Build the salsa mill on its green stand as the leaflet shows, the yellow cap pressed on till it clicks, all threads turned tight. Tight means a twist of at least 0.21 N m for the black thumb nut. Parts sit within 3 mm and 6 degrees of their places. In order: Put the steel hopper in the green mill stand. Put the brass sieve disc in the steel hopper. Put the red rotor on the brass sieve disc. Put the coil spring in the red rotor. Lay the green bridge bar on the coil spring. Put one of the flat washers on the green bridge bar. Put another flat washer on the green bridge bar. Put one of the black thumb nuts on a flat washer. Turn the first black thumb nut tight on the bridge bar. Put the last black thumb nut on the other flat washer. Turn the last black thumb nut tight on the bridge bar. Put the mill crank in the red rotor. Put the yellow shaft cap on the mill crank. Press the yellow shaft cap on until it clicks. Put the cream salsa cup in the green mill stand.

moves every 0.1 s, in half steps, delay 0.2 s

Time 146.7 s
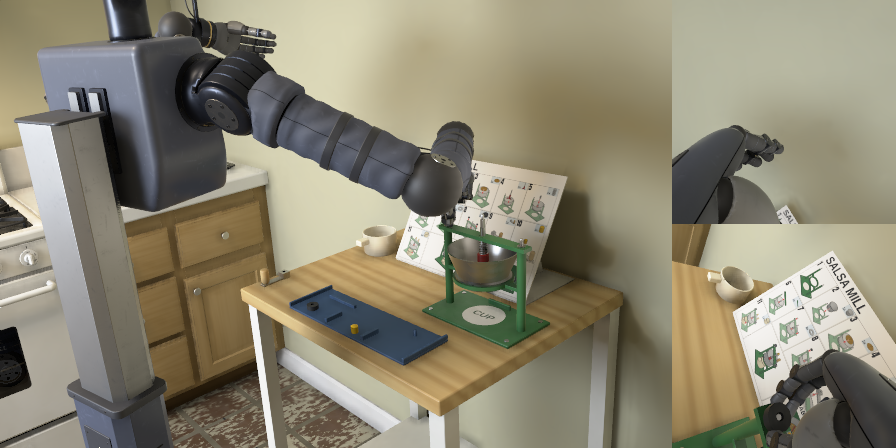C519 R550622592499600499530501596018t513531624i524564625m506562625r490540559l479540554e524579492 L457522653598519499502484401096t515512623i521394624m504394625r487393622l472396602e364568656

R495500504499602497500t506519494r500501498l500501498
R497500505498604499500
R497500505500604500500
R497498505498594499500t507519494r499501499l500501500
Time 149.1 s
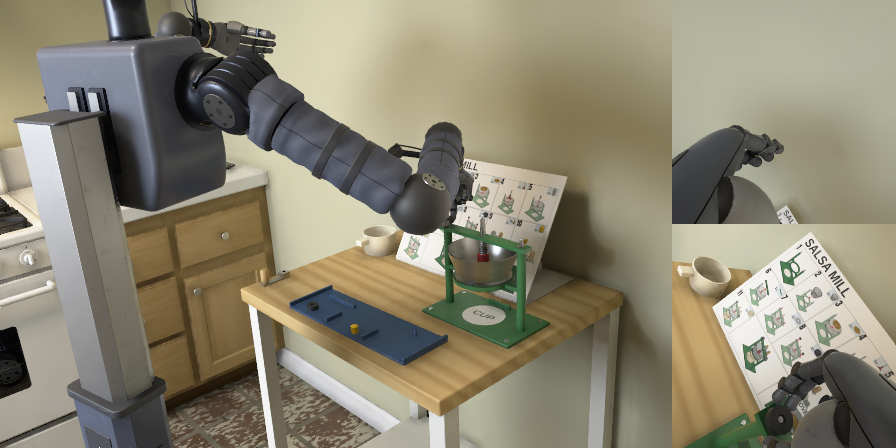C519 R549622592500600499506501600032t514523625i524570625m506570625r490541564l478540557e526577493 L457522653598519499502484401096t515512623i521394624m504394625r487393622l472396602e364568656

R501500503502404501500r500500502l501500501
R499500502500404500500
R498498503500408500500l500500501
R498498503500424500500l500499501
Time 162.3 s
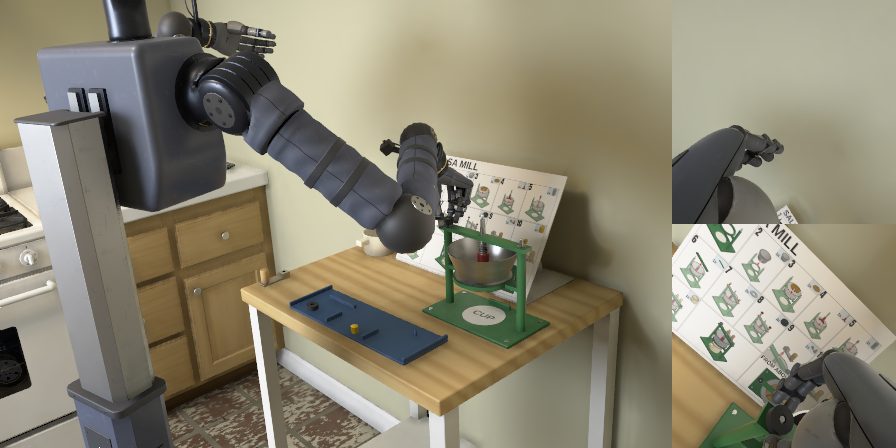C519 R549622592500600499550501587031t514524624i524570626m506569625r490541559l478541553e521585494 L457522653598519499502484401096t515512623i521394624m504394625r487393622l472396602e364568656

R503500499502410501500r500500502l501498504
R503500499500410500500
R502500501500408500500r499501503l501499503
R501500503500406500500r500500502
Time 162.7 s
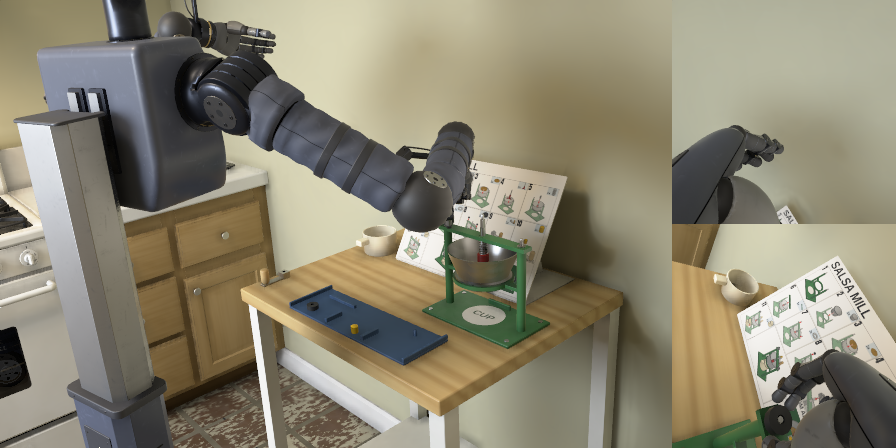C519 R550622592500600500484500599032t515523624i524570626m506570625r490540563l479539558e526578496 L457522653598519499502484401096t515512623i521394624m504394625r487393622l472396602e364568656

R498498503502418501500r500500502
R499498502502438501500l500500501
R500500500500464500500r500500501
hold
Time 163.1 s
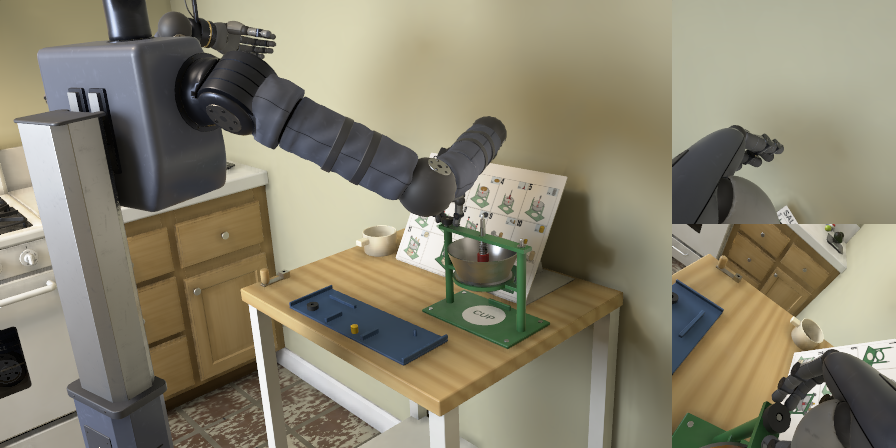C519 R550622593500600501432499573032t515523624i524570626m506570625r490541565l479539559e529577510 L457522653598519499502484401096t515512623i521394624m504394625r487393622l472396602e364568656

R499500497
hold
hold
hold
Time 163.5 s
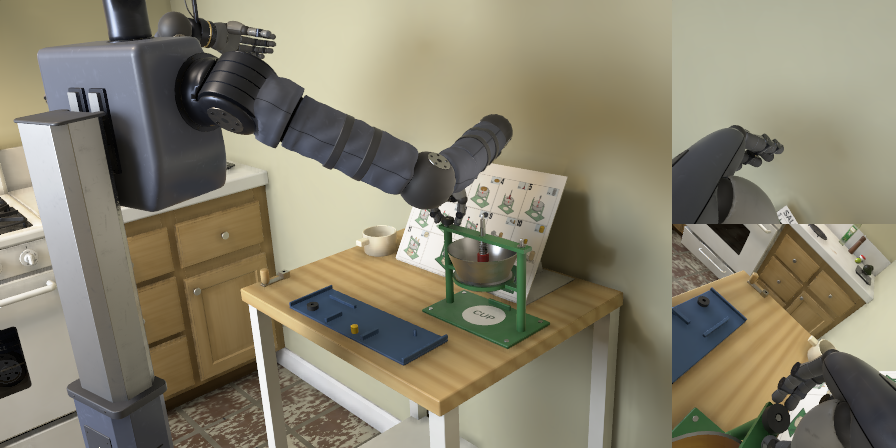C519 R549622593500600500428500569032t515523624i524570626m506570625r490541566l479539560e529577512 L457522653598519499502484401096t515512623i521394624m504394625r487393622l472396602e364568656

R500500500500504500500t500507500i500492500m500493500
R500500500500516500500t500512500i500488500m500488500
R500500500498548499500t500512500i500493500m500488500
R499500497500578500500t500499500i500498499m500494500
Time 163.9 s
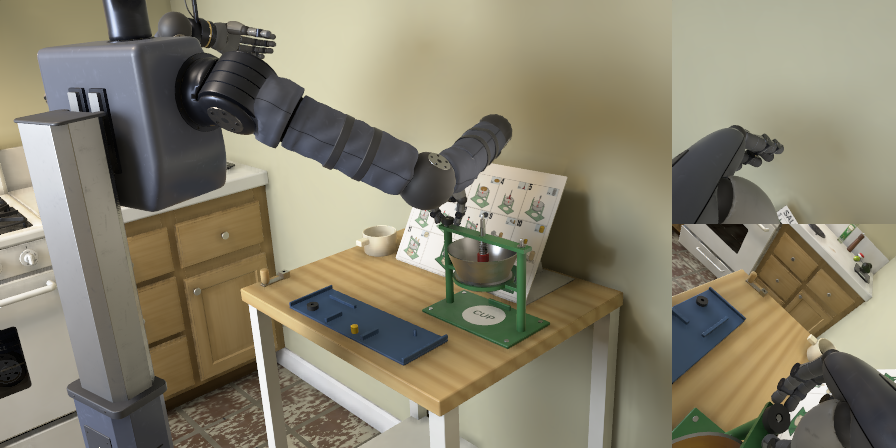C519 R550622593500600500431500573023t515527625i524565626m506565626r490541566l479539560e529577511 L457522653598519499502484401096t515512623i521394624m504394625r487393622l472396602e364568656

R499502497500592500500t502507498i499494498m500499499
R499502497500594500500t503515495i498489497m500495496r500500498l500500498
R499502497500592500500t504523493i497487496m499491495r500500497l501500497
R498500499500590500500t504522493i497487496e482514468
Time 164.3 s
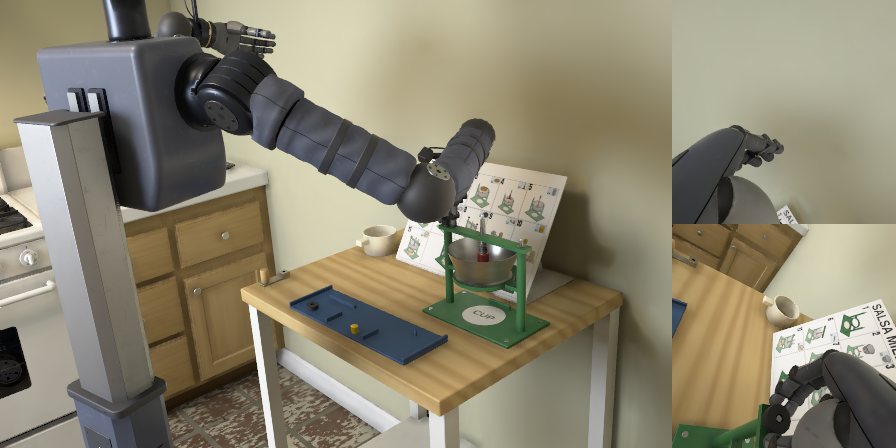C519 R550622592500600499488501599020t514528625i525563626m506563626r490541565l479539559e526578496 L457522653598519499502484401096t515512623i521394624m504394625r487393622l472396602e364568656

R497500501501592498500r500500497l501501497
R497500501501594498500t505521493i497486496m500491496r500500497
R497500501500594500500l500500498
R499500502500594500500r500500497l500500498
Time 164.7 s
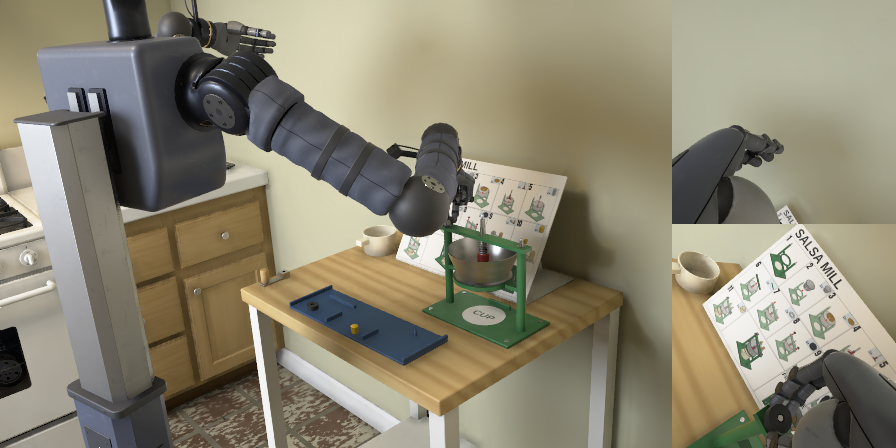C519 R549622592500600500561500579019t513529624i524563626m505562625r490541561l479540555e522583493 L457522653598519499502484401096t515512623i521394624m504394625r487393622l472396602e364568656

R499500502500596500500
R498500503498594499500r500501497l500501498
R496500502498578499500
R496500502498558499500
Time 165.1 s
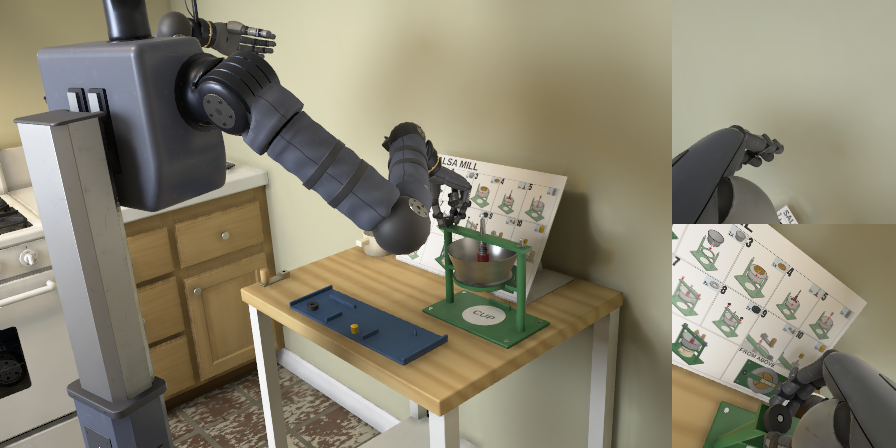C519 R549622592500600501598500522019t513529624i524563626m506562625r491541558l479540553e515594506 L457522653598519499502484401096t515512623i521394624m504394625r487393622l472396602e364568656

R498500503499534502500t506521493r499501498l500501498
R498498503499512502500
hold
hold
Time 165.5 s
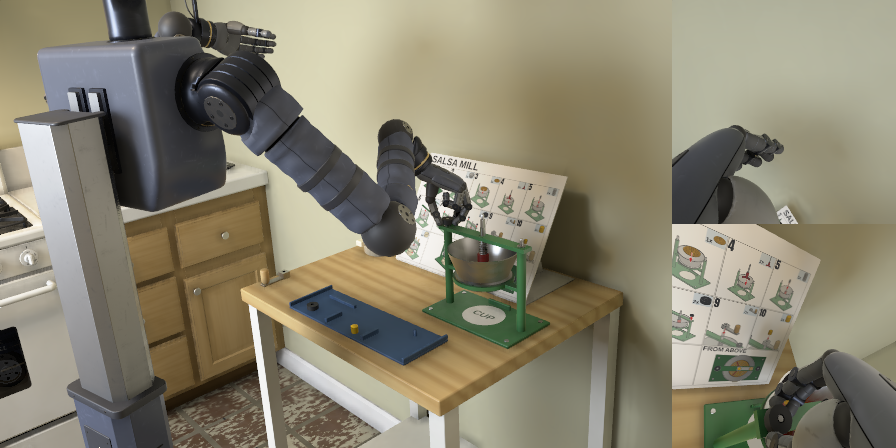C519 R549622592500600501600500501019t513529624i524563626m506562625r490542556l478541551e512597514 L457522653598519499502484401096t515512623i521394624m504394625r487393622l472396602e364568656

R499500502499494502500t505517495i498489496m500493497r500501500
R499500502499482502500t502507499i499496499m500497499
R499500502500452500500t500499500i500501500m500501500r500499500
R499500502500420500500t499498500i500502500m500502500r500499500
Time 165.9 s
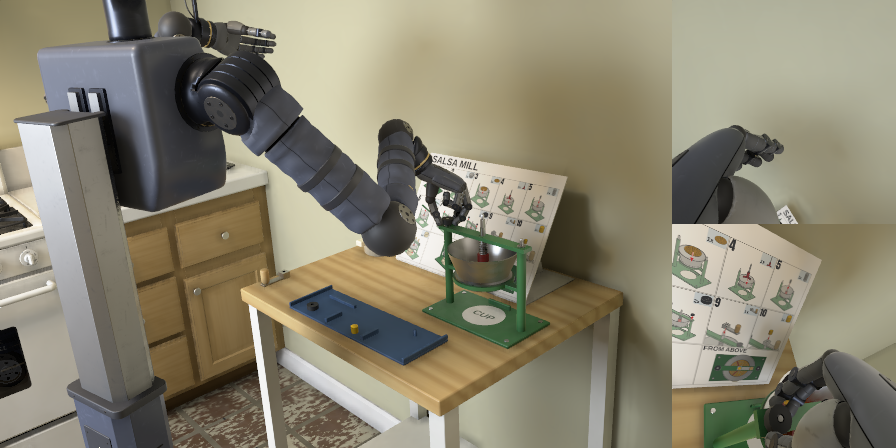C519 R549622592500600500600500506020t514528624i524563626m505562625r490543556l478542551e513597513 L457522653598519499502484401096t515512623i521394624m504394625r487393622l472396602e364568656

R499500502499406502500t500497500i500503500m500503500
R500500500499406502500t500497500i500504500m500504500
R500500500500406500500t501496500i500507500m500506500r500499504l500499501e534442437
R502500501502406501500t502498500i500505499m501504500r500499503l501498505
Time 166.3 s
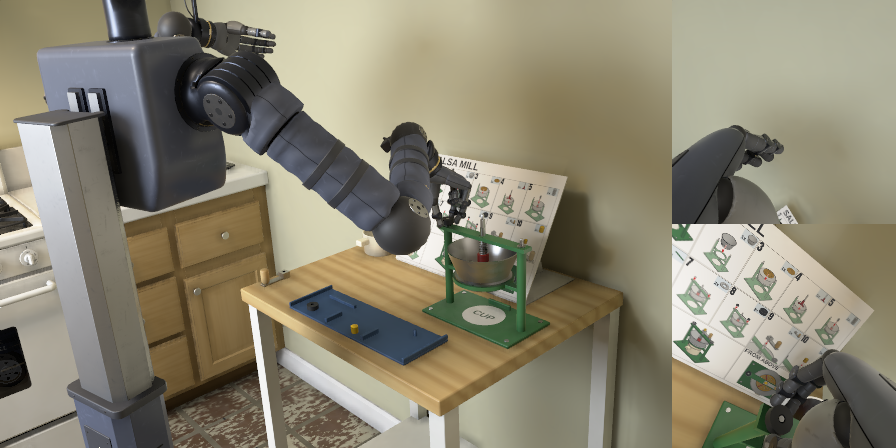C519 R549622592500600499570501572028t513525625i524567626m505567625r490542556l478542551e518589498 L457522653598519499502484401096t515512623i521394624m504394625r487393622l472396602e364568656

R503498499502408501500t502500500i500502499r500499507l500499504
R503498499502410501500l500499503
R503500499502410501500r500500503l500500502
R503500499501410503500r500500502
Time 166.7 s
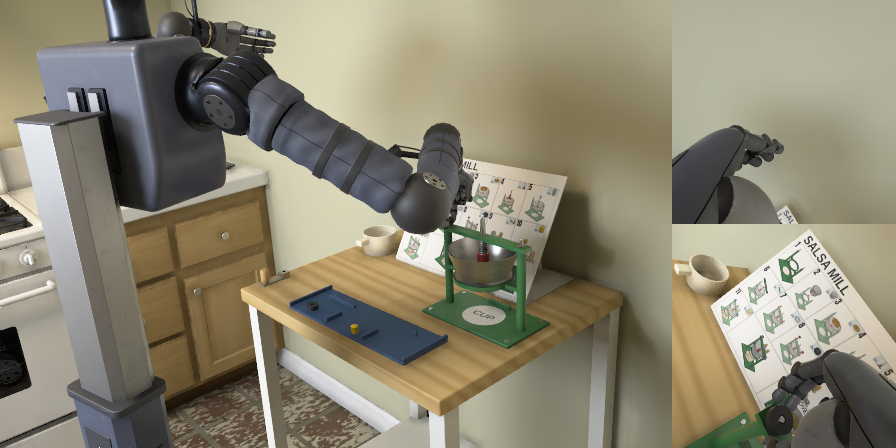C519 R549622592500600500508500600032t515524625i524570626m506570625r490540563l478540555e525578492 L457522653598519499502484401096t515512623i521394624m504394625r487393622l472396602e364568656

R502500501499408502500r500500502l500500502
R501498503500406500500
R498500503502406501500r500500502l500500502
R499500502502406501500
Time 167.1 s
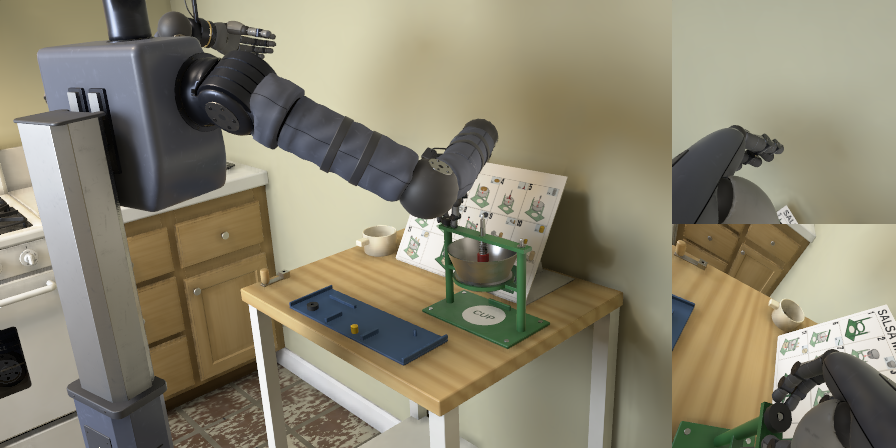C519 R550622592500600500442500582032t515524625i524570626m506570625r490540565l478540557e528576504 L457522653598519499502484401096t515512623i521394624m504394625r487393622l472396602e364568656

R499498502501420498500
R499498502501440498500l501500501
R500500500498464499500
hold
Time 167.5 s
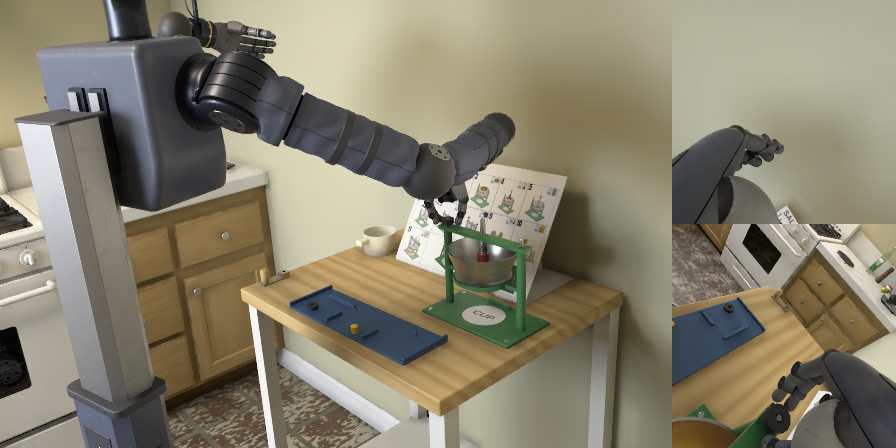C519 R549622593500600501410499544031t515524625i524570626m506570625r490540566l478540559e530574521 L457522653598519499502484401096t515512623i521394624m504394625r487393622l472396602e364568656

Rl500499501
R501500498500500500500
hold
Rt500503500i500497500m500497500
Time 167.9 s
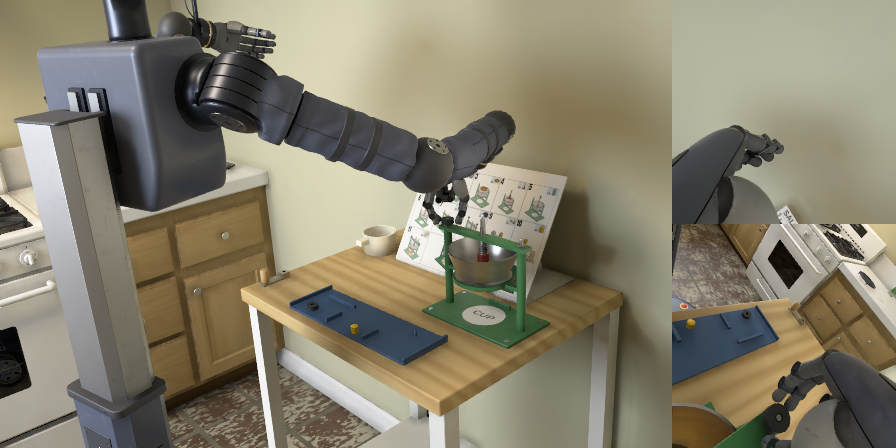C519 R549622593500600500408500538031t515524625i524570626m506570625r490540566l478539560e530573523 L457522653598519499502484401096t515512623i521394624m504394625r487393622l472396602e364568656

R500500500500506500500t500512500i500488500m500489500
R500500500500514500500i500487500m500488500
R499500497500542500500t500505499i499498499m500499499l501500499
R499502497500576500500t502511495i498497497m500500497r500500498l501501498
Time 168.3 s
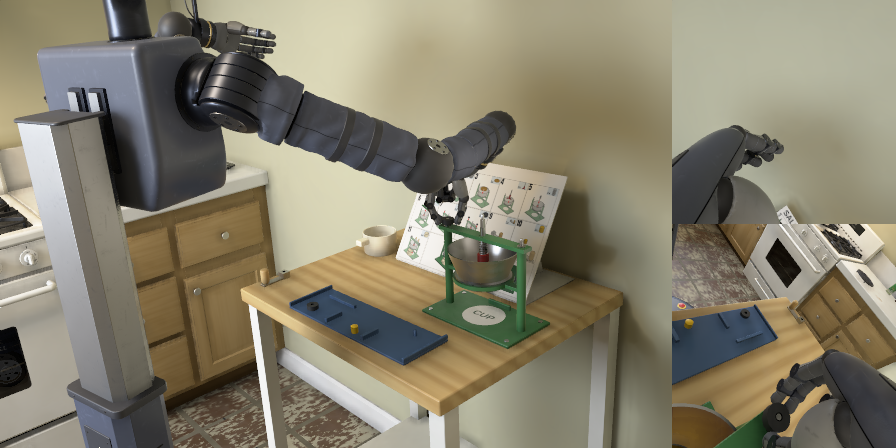C519 R550622593500600500410500543021t515528626i525565627m506563626r490540566l478539560e530573522 L457522653598519499502484401096t515512623i521394624m504394625r487393622l472396602e364568656

R500502496500594500500t503520492i497494496m499497496r500500497l501500497
R499500497500598500500t504520493i498492497m500495497l501500497
R497498501501598498500i498489498m500493498r500500497l501500497
R496498502501594498500i498489497r500500497
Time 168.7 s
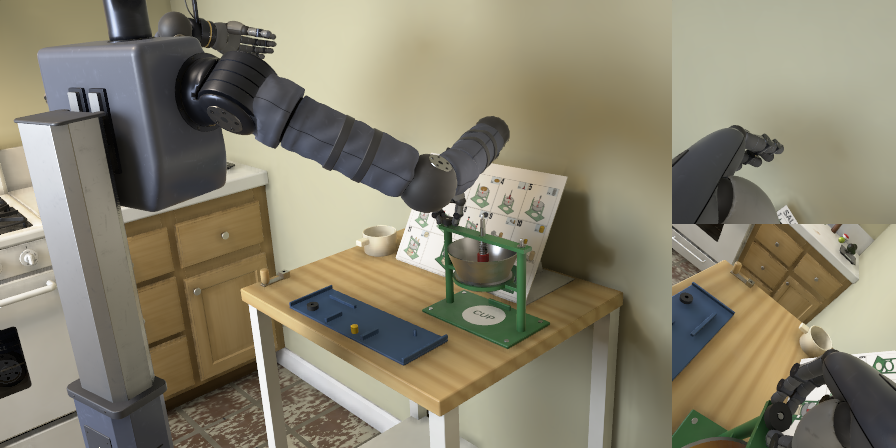C519 R550622592500600499462501592020t513531623i524566625m506564624r490540563l479539557e528577503 L457522653598519499502484401096t515512623i521394624m504394625r487393622l472396602e364568656

R496498502502594501500t505517495l500500498e468534457
R496498502502596501500t505518495r500500497l500500498e455558482
R497498501500600500500
R496498502498600499500t506519494r500501497l500501498
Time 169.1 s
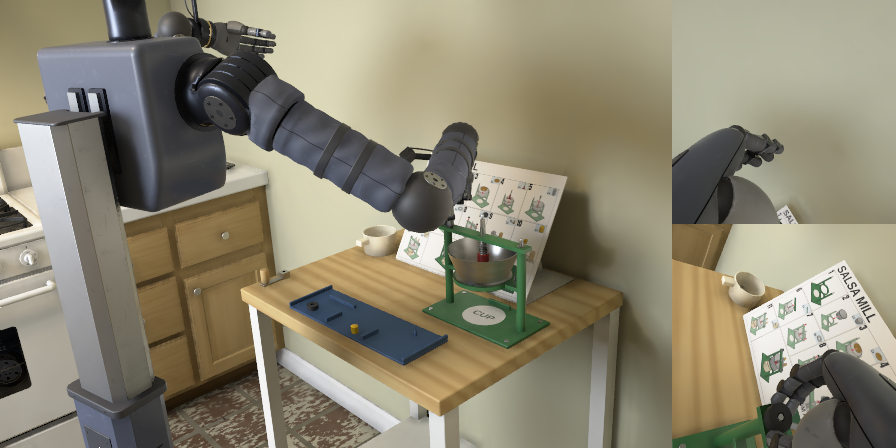C519 R549622592499600500522500597020t513530624i524565625m506563624r490540560l479539555e522583493 L457522653598519499502484401096t515512623i521394624m504394625r487393622l472396602e364568656

R498498503498600499500
R498498503500598500500
R498498503501586498500r499501498l500501499
R498498503498566499500
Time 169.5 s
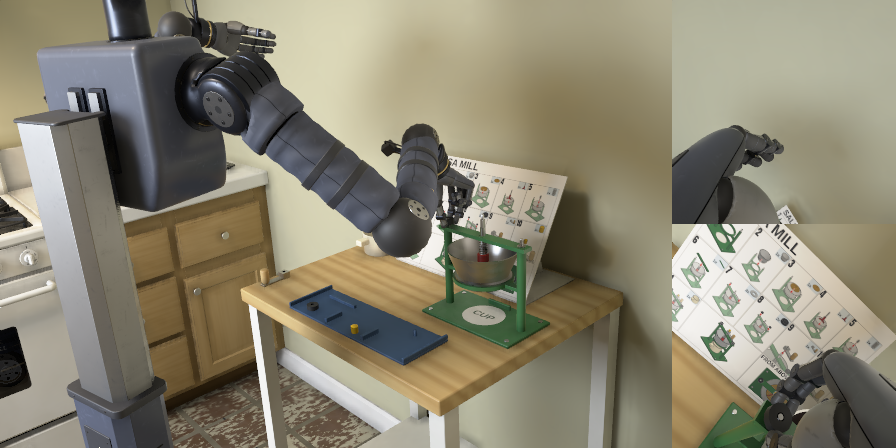C519 R549622592499600501582500557020t513530624i524565625m506563624r490541558l479540553e514593500 L457522653598519499502484401096t515512623i521394624m504394625r487393622l472396602e364568656

R500498504498540499500
R500498504t506519494r500502499l500501499
hold
hold
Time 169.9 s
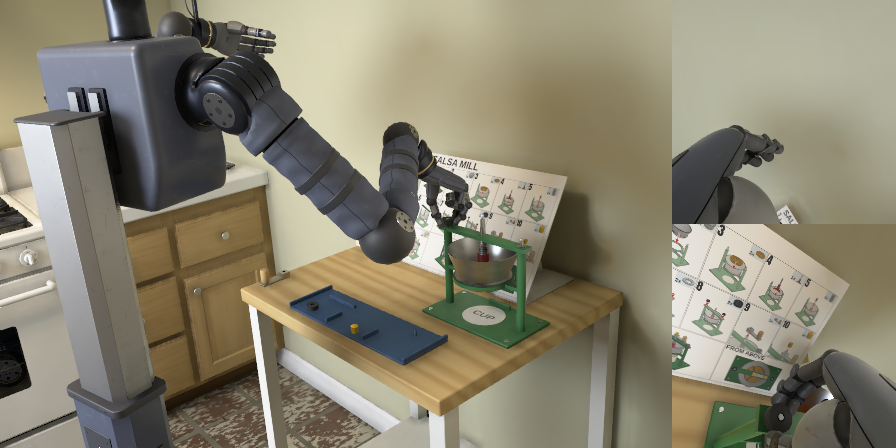C519 R549622592501600501596499527020t513530624i524565625m506563624r490542556l478541551e511598508 L457522653598519499502484401096t515512623i521394624m504394625r487393622l472396602e364568656

R500498504499494502500t506517495i499491498
R500498504499482502500t503508498i499496499m500498499
R500498504497448501500t500499500i500501500m500501500
R500498504498414499500t499498500i500502500m500502500
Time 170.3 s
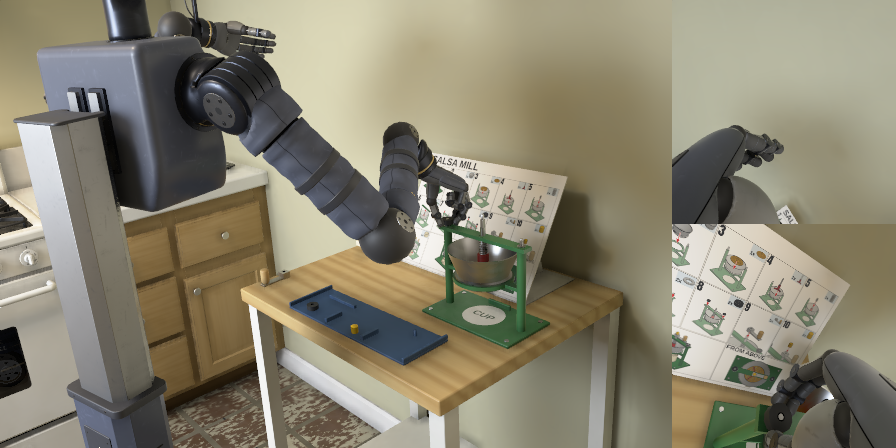C519 R549622592500600500593500538020t514529624i524565625m506563624r490543556l478542551e511597507 L457522653598519499502484401096t515512623i521394624m504394625r487393622l472396602e364568656

R501500503500396500500t500498500i500503500m500503500
R501500503501394503500t500497500i500504500m500503500
R502500501501398503500i500501500
R503498499502402501500
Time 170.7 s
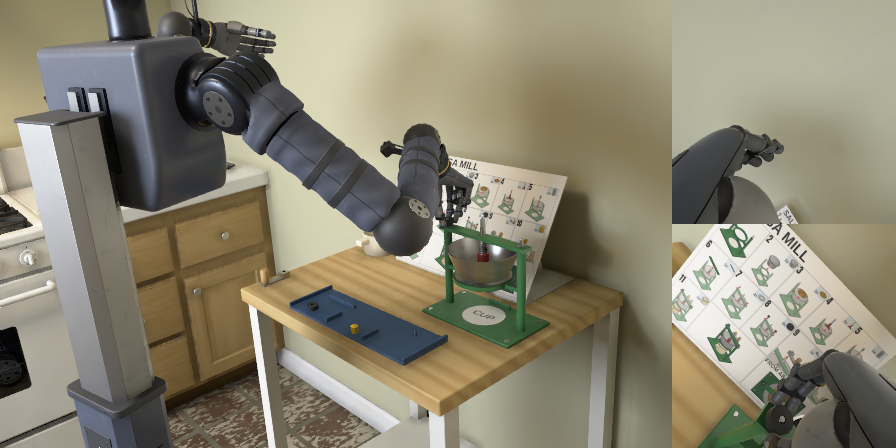C519 R549622592500600499541501591028t513526624i524569625m506567625r490543556l478542551e519587494 L457522653598519499502484401096t515512623i521394624m504394625r487393622l472396602e364568656

R503500499500406500500t501499500i500499500m500502500r500498503l500499501
R504500500500406500500i500501500r500499504l501498505
R502500501501402503500r500498507l500499504
R499500502501396503500t501499500l501498504
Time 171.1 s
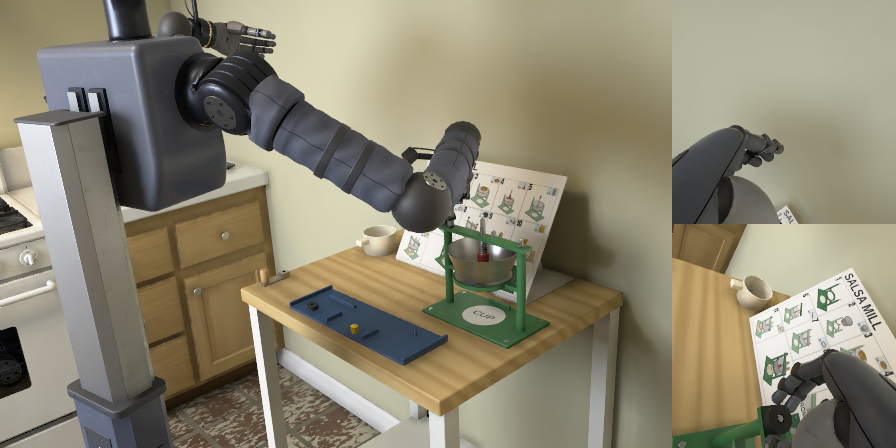C519 R550622592500600499471501596030t514525624i524569625m506569625r490541559l478540554e525580498 L457522653598519499502484401096t515512623i521394624m504394625r487393622l472396602e364568656

R498498503502408501500r500500504l501498503
R501498503501430498500r500500502l501499503
R500500500500458500500r500500502
R498498499500484500500r500500502
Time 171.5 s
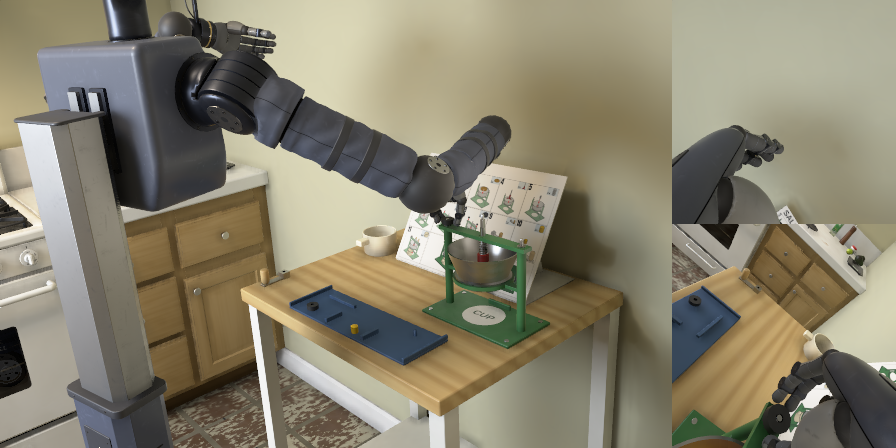C519 R550622593500600500422500562031t515524624i524570625m506569625r490541564l479539558e528577514 L457522653598519499502484401096t515512623i521394624m504394625r487393622l472396602e364568656

Rr500500502l500500502
hold
Rl500500501
hold
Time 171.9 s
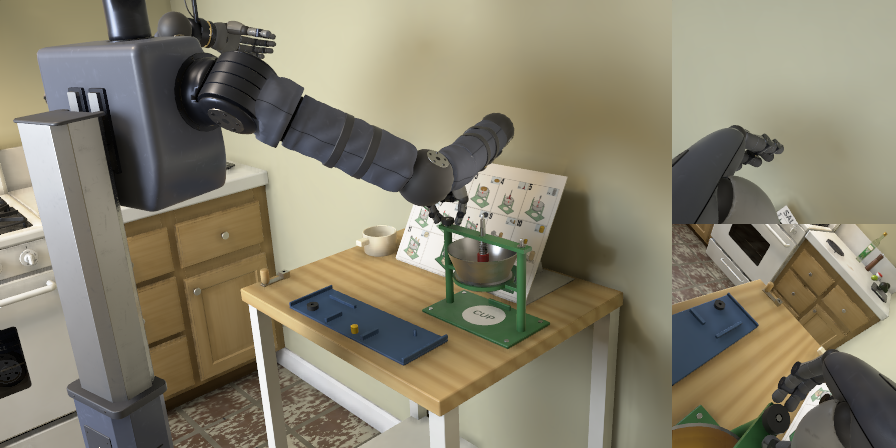C519 R549622593500600500420500560031t515524624i524570625m506569625r490541566l479539559e529577516 L457522653598519499502484401096t515512623i521394624m504394625r487393622l472396602e364568656

Rt500505500i500495500m500496500
R500500500500506500500t500512500i500488500m500489500
R501500498500520500500m500489501
R499502497500554500500t501501499i500501499m500502500
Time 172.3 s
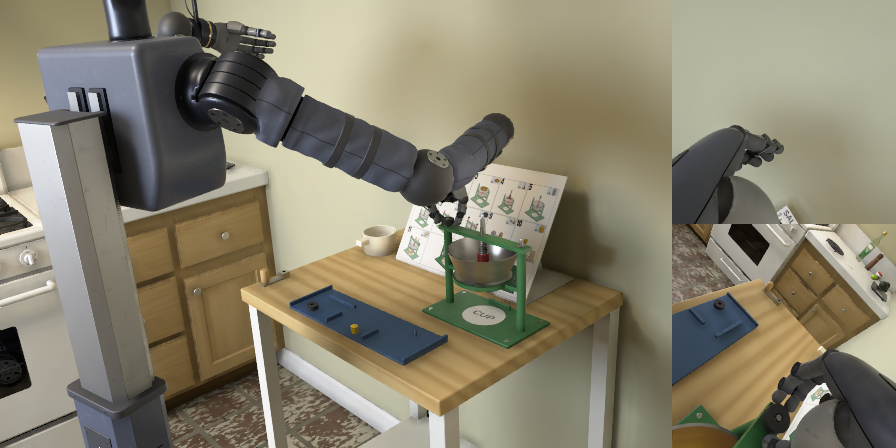C519 R550622593500600500421500561023t515527624i524565626m506565625r490541566l479539560e529577516 L457522653598519499502484401096t515512623i521394624m504394625r487393622l472396602e364568656

R499502497498586499500t502508497i498499498m500502498r500500498l500501498
R500502496500600500500t504516494i498496497m500498496r500500497l501500497
R498500499502600501500t504518494i498493497m500494497l501501497
R494500501502598501500t504518495i499489497m500493498r500500497l501501497e467534451
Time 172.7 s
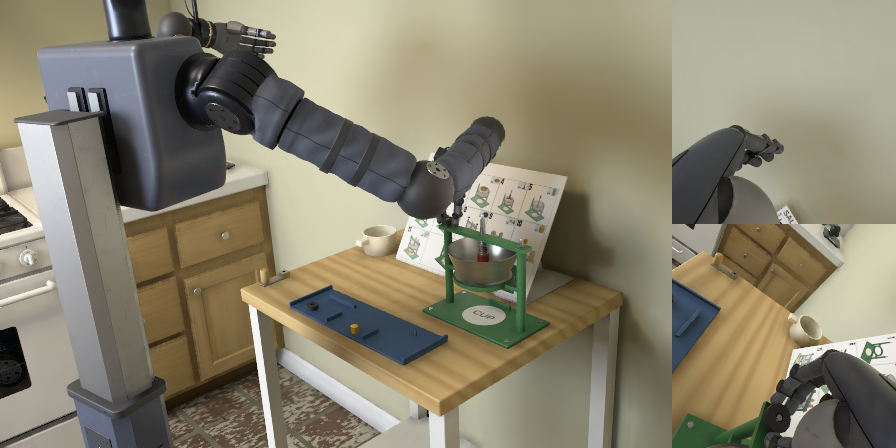C519 R550622592500600499474501596020t514530623i524566625m506564624r490541564l479539557e526579501 L457522653598519499502484401096t515512623i521394624m504394625r487393622l472396602e364568656

R494498501501598498500r500500497e453558478
R496498502501602498500l500500498
R496500502500604500500r500500497l500500498
R496500502500604500500l500500498e457556544
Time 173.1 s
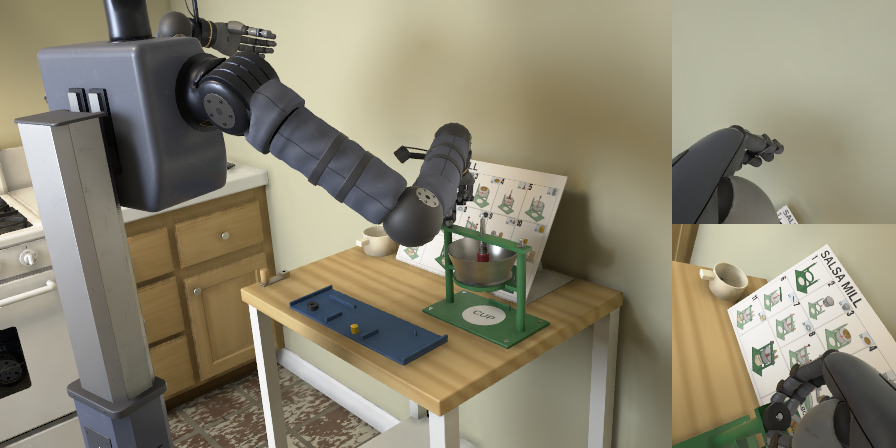C519 R550622592500600500546500589019t513530624i524564625m506563624r490541561l479540555e518588494 L457522653598519499502484401096t515512623i521394624m504394625r487393622l472396602e364568656

R495500504501604498500
R497500505499604497500r500501497l500501498
R497500505498602499500
R497498505500586500500
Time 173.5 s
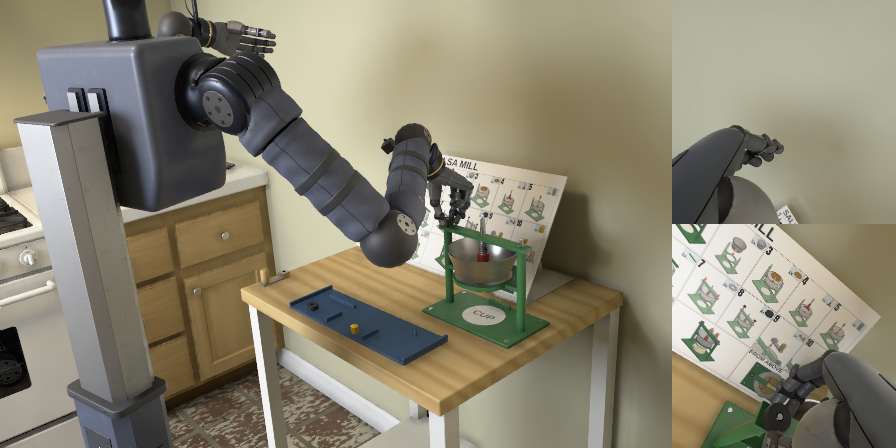C519 R549622592500600500595500532019t513530624i524564625m506563624r490541558l479541552e509599506 L457522652598519499502484401096t515512623i521394624m504394625r487393622l472396602e364568656

R499498506500562500500
R499498506498534499500t506518494r499501499l500501499
hold
hold
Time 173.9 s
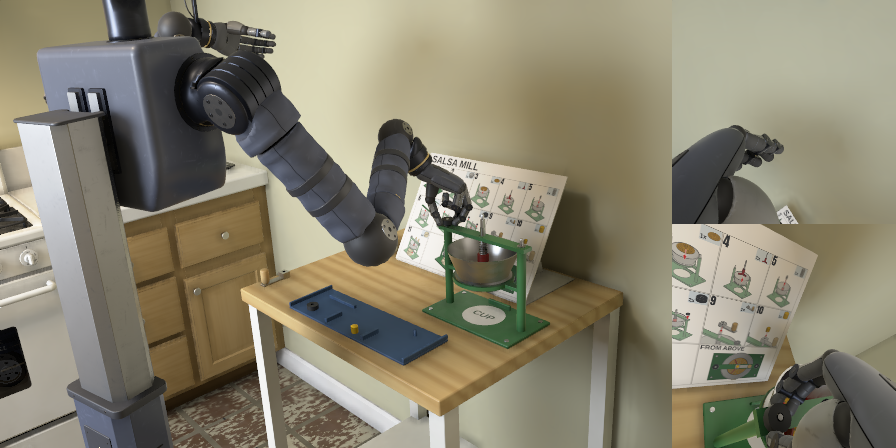C519 R549622592500600500600500493019t513530624i524564625m506563624r490542557l478542551e504603520 L457522653598519499502484401096t515512623i521394624m504394625r487393622l472396602e364568656

hold
R500498504500494500500t506514496i498492498
R500498504500482500500t502505499i499497499m500498499
R501500506500448500500t500499500i500501500m500501500e521488447
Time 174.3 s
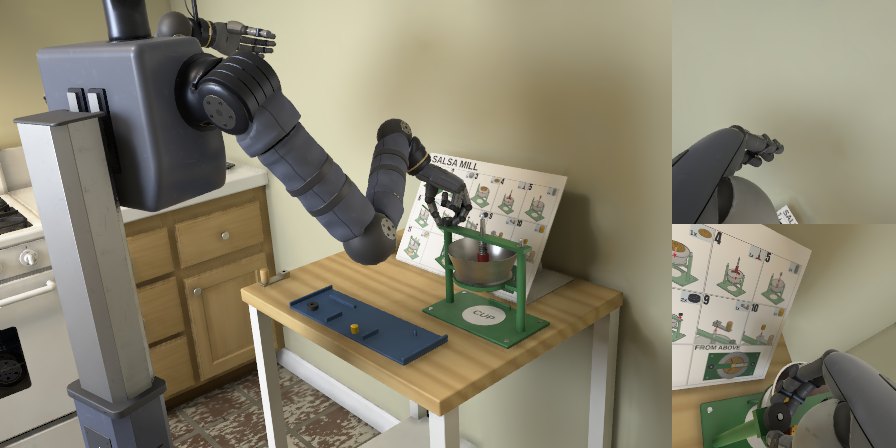C519 R549622592500600500600500495019t513530624i524564625m506563624r490542556l478542551e504603520 L457522653598519499502484401096t515512623i521394624m504394625r487393622l472396602e364568656

R501500506502412501500t499498500i501502500m500502500
R502500501502396501500t499497500i501503500m500504500
R501500498500394500500i500503500m500503500
R500498500500394500500t500498500
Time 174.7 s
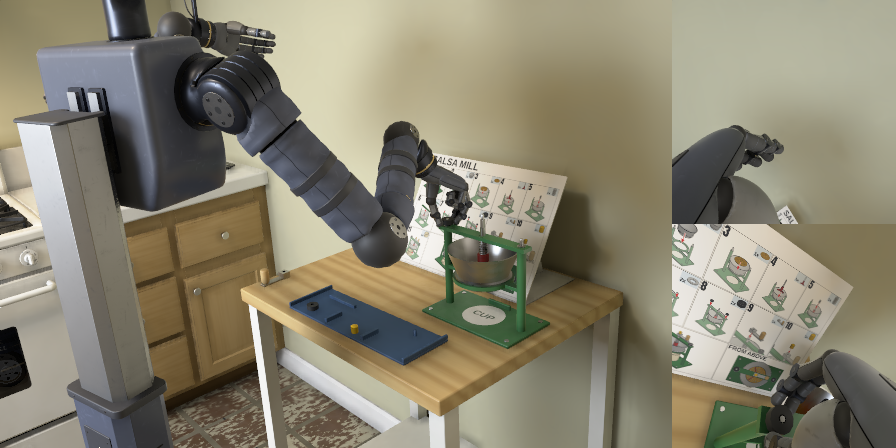C519 R549622592500600500582500557026t513526624i524567625m506566624r490542556l478542551e510598505 L457522653598519499502484401096t515512623i521394624m504394625r487393622l472396602e364568656

R502500501502394501500
R502498501502394501500t501499500m500501500r500498502l500499501
R502498501502396501500t501499500i500501500r500498506l501498505e547440496
R503498499502398501500t501499500m500502500l500498504e550438519
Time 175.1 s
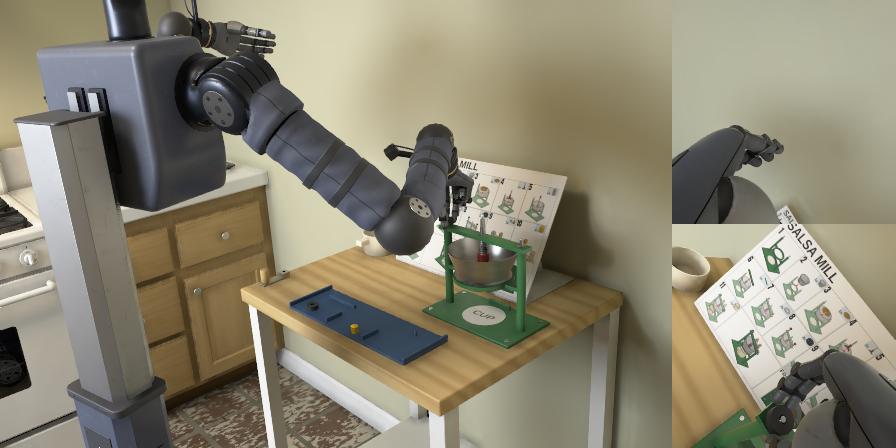C519 R549622592500600499517501599029t513525624i524569625m506568624r490541557l478542551e520586495 L457522653598519499502484401096t515512623i521394624m504394625r487393622l472396602e364568656

R506500499502400501500t501499500l501498504
R504500500501398503500r500500502l501498503
R498500503501396503500m500500501r500500502l501499503
R498498503502412501500r500500502
